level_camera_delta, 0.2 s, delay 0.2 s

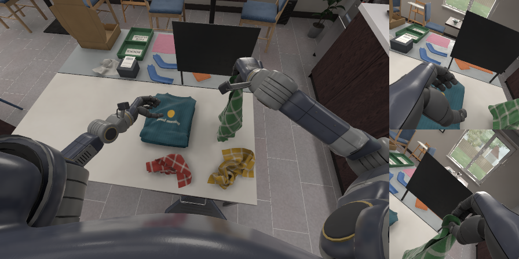R 147 426 423, -3 93 37, -7 -37 93, 0, tips 15 46 121, 20 58 125, 4 57 124, -13 54 122, -28 56 109. L -151 560 397, 79 57 25, 30 0 -95, 52, tips 15 -13 124, 21 -80 126, 4 -80 125, -12 -81 122, -28 -83 110. Base. Head 8 62. Camera 1680, 0 88 47, 100 0 0

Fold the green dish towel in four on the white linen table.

R500471498502519499500t503510495i500490496m500498499r500501500l500500500 L500500500500500500501t500500500i500500500m500501500r500500500l500501500 B500500500
